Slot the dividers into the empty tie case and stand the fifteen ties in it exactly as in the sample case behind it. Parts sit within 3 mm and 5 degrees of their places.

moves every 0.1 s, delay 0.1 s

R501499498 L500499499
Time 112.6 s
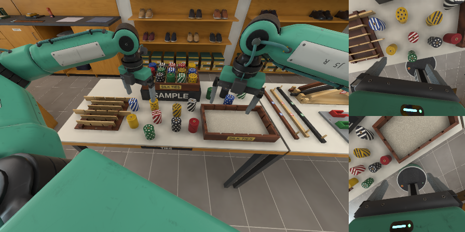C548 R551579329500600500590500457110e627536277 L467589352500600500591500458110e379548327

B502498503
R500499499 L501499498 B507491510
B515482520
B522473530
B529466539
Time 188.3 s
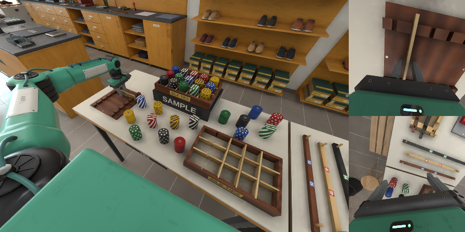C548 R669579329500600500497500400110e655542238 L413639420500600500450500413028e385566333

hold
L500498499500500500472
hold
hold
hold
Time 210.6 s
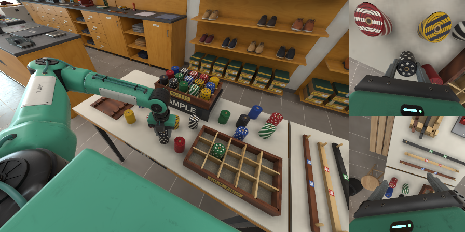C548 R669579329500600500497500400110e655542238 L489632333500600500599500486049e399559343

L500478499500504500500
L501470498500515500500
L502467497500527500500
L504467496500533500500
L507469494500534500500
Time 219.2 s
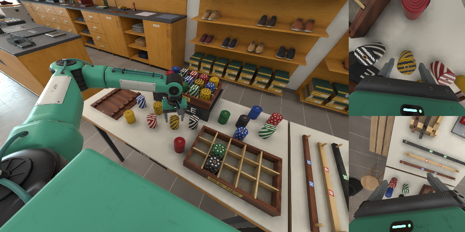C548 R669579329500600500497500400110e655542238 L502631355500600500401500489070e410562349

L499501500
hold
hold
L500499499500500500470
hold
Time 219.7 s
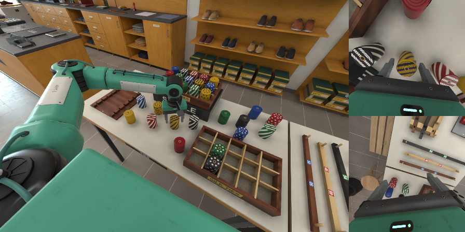C548 R669579329500600500497500400110e655542238 L502632355500600500401500489070e410563349

hold
L499500499
L499498499
L499489499
L500476498500499500500
Re499502504 L504458495500496500500e505481502
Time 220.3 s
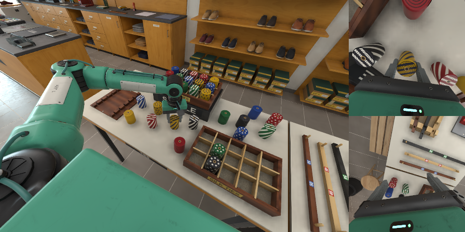C548 R669579329500600500497500400110e655542238 L502631355500600500401500489049e410562349

L510446491500493500500e512475504
L520445482500492501500e521474507
L530452474500491501500
L540467466500491500500
L546479462500491500500
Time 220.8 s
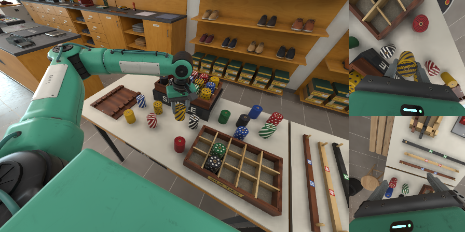C548 R669579329500600500497500400110e655542239 L509607350499600500402500478049e418550352

L548491459500491500500e559490510
L549497458500491499500e561492506
L549500458500491499500e563496502
L549500458499490500500e563497498
L550499458499490500500e565496493
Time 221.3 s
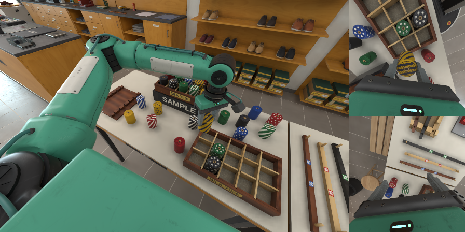C548 R669579329500600500497500400110e655542238 L537601328499600501408499460049e449545356

L549499458500491499500e562496489
L548500458500491499500e560497485
L548502459500491499500
L545506461500491499500
L540510466500492499500
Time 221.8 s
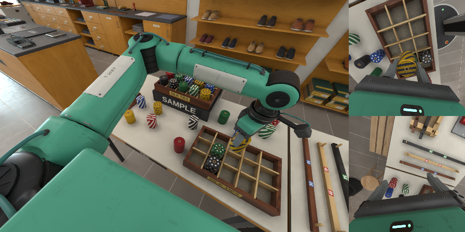C548 R669579329500600500497500400110e655542238 L564601306499600500417499445049e483543349

L526513477
L513514488
L504509496
hold
L498499500500499500500
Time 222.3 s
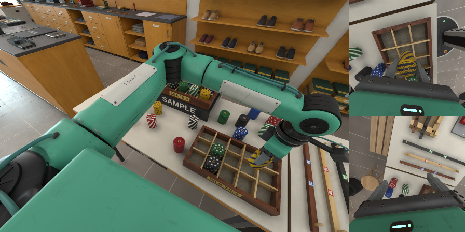C548 R668580329500600500497500400110e654542239 L578608295499600500421499439049e498546343

hold
L499499500500500500500
hold
L498500500
L498508500
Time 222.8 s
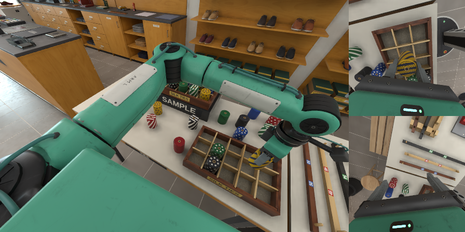C548 R669580329499600500497500400110e654542238 L578608296499600500421499438049e499547343

L499518501e500508501
L499530501501499500500e501513501
L498536500e503519500
L499534499e504520499
L499526500e503516499
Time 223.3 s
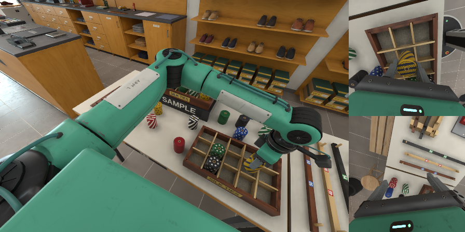C548 R669580329499600500497500400110e654542238 L577620296499600501422500438049e499552343

L498517500
L498511499
L499506499
hold
hold
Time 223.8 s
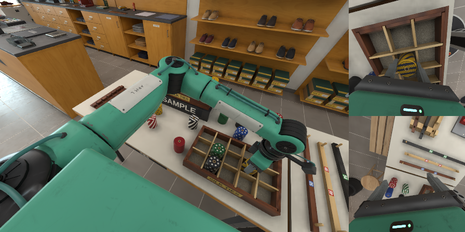C548 R669579329500600500497500400110e655542238 L577629296499600501422500438049e500557343

L499499500
hold
hold
hold
L499499499500500500521
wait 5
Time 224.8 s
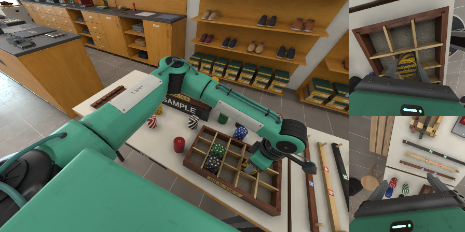C548 R669579329499600500497500400110e654542239 L577629296499600501422499438049e500557343

hold
hold
L498496500
L499487500
L497477501500500499500
L493469503
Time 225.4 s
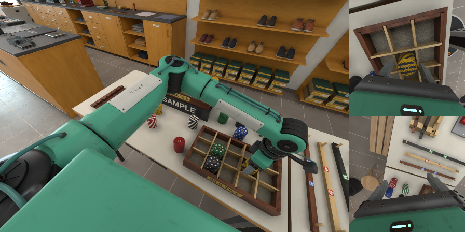C548 R669579329499600500497500400110e654542238 L577628296499600501422499438070e500556343

L483469509
L465478519e467487516
L451489528e451492522
L445495532e443496522
L445498532e440499519
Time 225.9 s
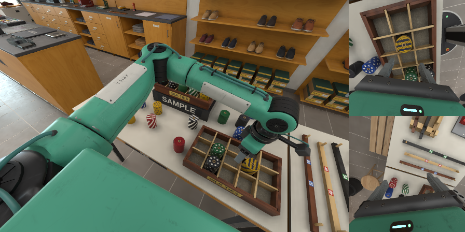C548 R668579329499600500497500400110e654542239 L564614304500600501422500438070e485549350

L445499531e438500515
L446500531500501501500e437501511
L445500532e437502506
L445499532e434502502
L445499531500500500500e434504497
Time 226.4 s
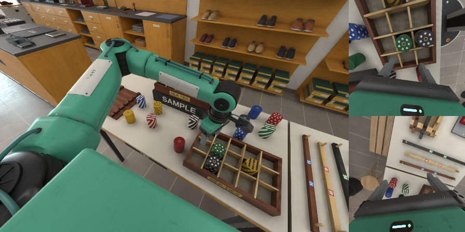C548 R669579329499600500497500400110e655542238 L535614320500600500421500438070e451548356

L446500531e436504492
L446500531e435504488
L446499531e438504483
L447499531e440503479
L447501531e444506476
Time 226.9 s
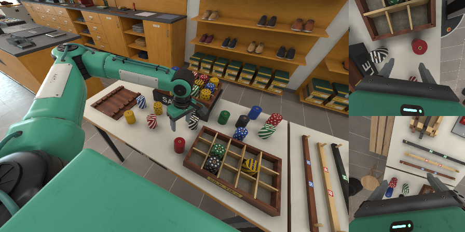C548 R669580329499600500497500400110e655543238 L509615335500600500421500438070e415551350

L447502532500501500500e447506473
L448505530
L452508527
L461512522
L476514514
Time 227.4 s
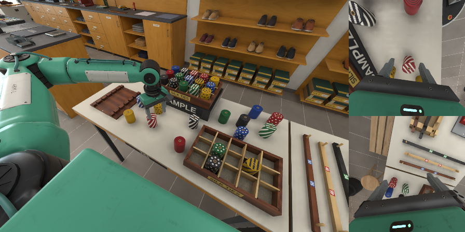C548 R669578329500600500497500400110e655542239 L478616353500600499421500439070e387553335

L489512507
L497506502
hold
hold
hold
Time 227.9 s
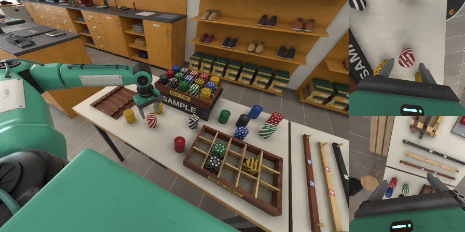C548 R669578329500600500497500400110e655542239 L472621357500600500421500439070e383555332

hold
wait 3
L501507499
L501515499
L500519499
L500518499501500500500e505503504
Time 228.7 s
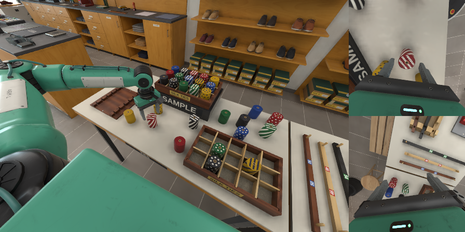C548 R669578329500600500497500400110e655542239 L472624357500600500421500439070e383556332

L500515499e503501503
L500510499
L499505499
L500501499
hold
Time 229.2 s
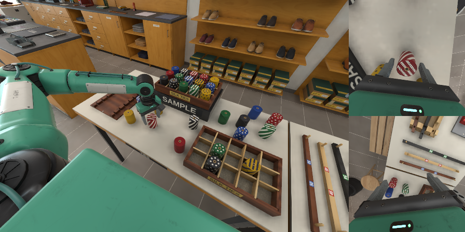C548 R669579329500600500497500400110e655542238 L472632357500600500421500439070e384558333

hold
L500499499500500500470
hold
hold
hold
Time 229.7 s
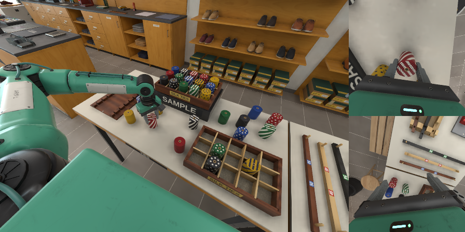C548 R669579329500600500497500400110e655542238 L472632357500600500421500439049e384558333

L499497499
L499489499
L501477499500498500500
L505460497500493500500
L512448494500488500500
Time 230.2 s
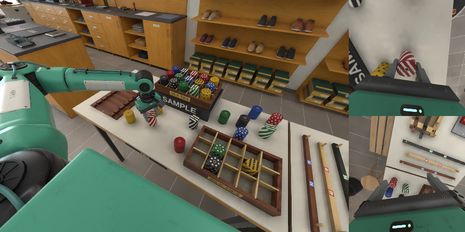C548 R669579329500600500497500400110e655542238 L472625357500600500422500437049e384557332

L524446489500484500500e520480514
L535452484500483501500e530476521
L545465480500483501500
L553477477500482500500
L557489475499482499500
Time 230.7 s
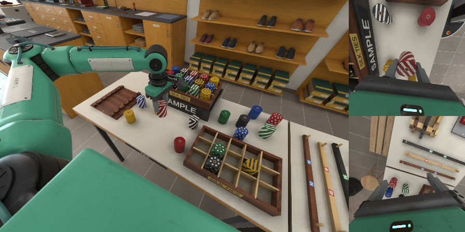C548 R669579329500600500497500400110e655542239 L487602351499600501442500419049e396547340

L558495475499482499500e560488524
L557499475500482500500e564487520
L558499474500482500500e565489516
L558499475500482499500
L558499475500483499500
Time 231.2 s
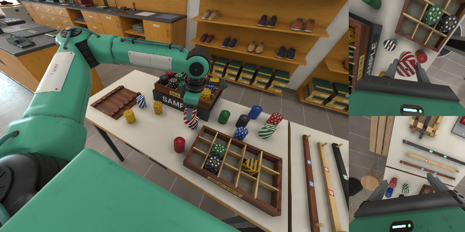C548 R669579329500600500497500400110e655542238 L522600337498600500475500403049e428540353

L558500475500483499500
L557500475500482499500e565494497
L557501475500482499500e565494492
L557503476500482499500
L553508478500483499500
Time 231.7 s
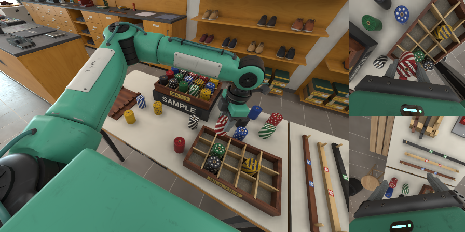C548 R669579329500600500497500400110e655542238 L554600325499600500508500400049e463537353

L545511481500486499500
L530514487501491499500
L515514494
L504509498e507504498
hold
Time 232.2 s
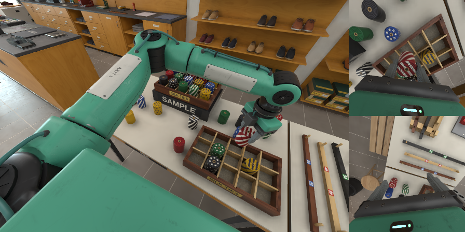C548 R669579329499600500497500400110e654542238 L572607318499600500525501403049e485540348

hold
hold
L499499500
hold
L498499500
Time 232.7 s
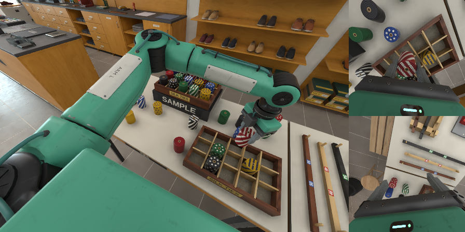C548 R669579329499600500497500400110e655542238 L572608318499600500525501403049e485540348

L497499501
hold
hold
hold
L499508499499499500500
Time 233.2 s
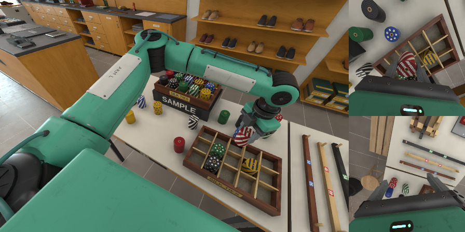C548 R669579329499600500497500400110e655542238 L572608318499600500525501403049e485540348

L499519499
L499531500500499500500
L499536500500499500500
L499534500e505517500
L499526500e503513500
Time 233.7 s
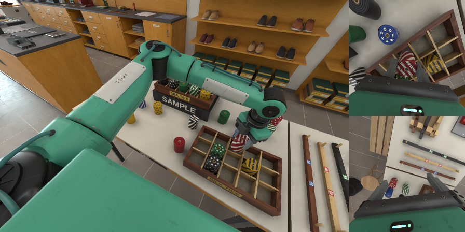C548 R669579329499600500497500400110e655542238 L572622318499600499527500404049e486548349

L499517499
L499512499
hold
L498501500
L498500500
hold
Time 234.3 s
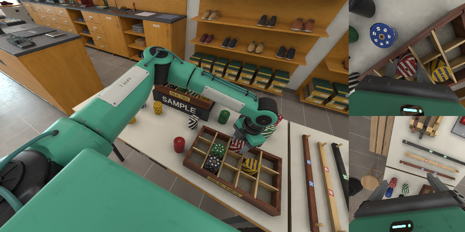C548 R669579329499600500497500400110e655542239 L572629318499600500526500404049e487552349

L498500500500500500521
hold
hold
hold
L499497499
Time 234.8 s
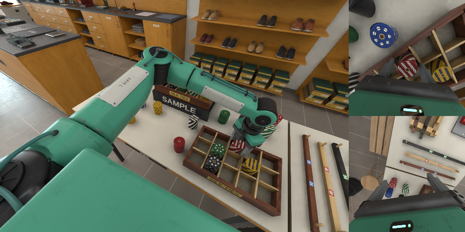C548 R669579329499600500497500400110e655542238 L572629318499600500526500404070e487552349

L499490499
L499481500
L499470501
L498464505
L498468523500499500500e490484502
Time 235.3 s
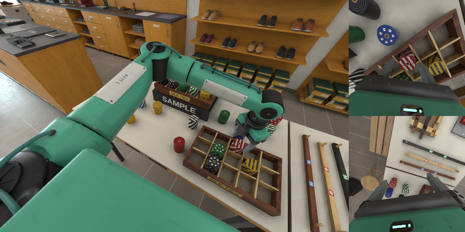C548 R669579329499600500497500400110e655542238 L572622318499600500527500404070e486548349

L498479544500498500500e487491504
L497489556500498500500e487500505
L497496559500498500500e488506505
L497499559500498499500e492507504
L498502557501498499500e497507502
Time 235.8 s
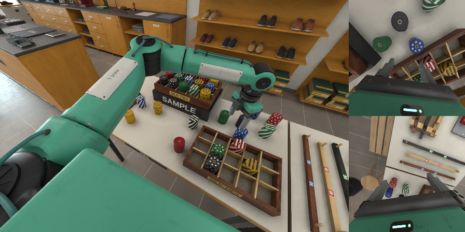C548 R669579329500600500497500400110e655542238 L571612344499600499530499405070e480545351

L498511550501498500500
L498519540501498500500
L498521523
L498517509
L499509501
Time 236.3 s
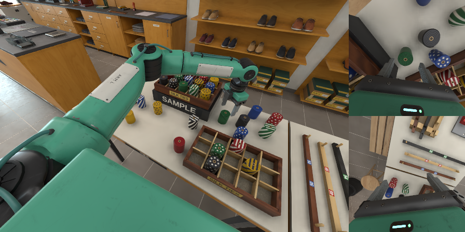C548 R669579329499600500497500400110e655542238 L570620365499600499532500405070e479551352

L499502499
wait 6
L498499499
hold
hold
L499499499
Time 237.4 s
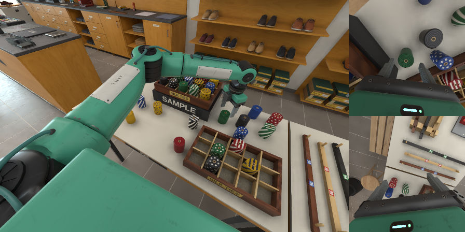C548 R669579329499600500497500400110e655542238 L570622365499600500532500405070e479552352

L499503499
L498510501
L498516502
L498519501500500499500e503511500
Re499500504 L499517500e504508498
L499512500
